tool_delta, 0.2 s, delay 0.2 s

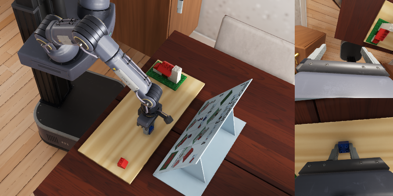R 42 1365 851, -1 100 0, -54 0 -84, 31. L 190 1144 1365, 0 100 0, -36 0 -93, 110. Base. Camera 1391, 2 81 59, 100 -3 0

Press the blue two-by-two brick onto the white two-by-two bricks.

R498484467500500500469 L500500500 B500500500
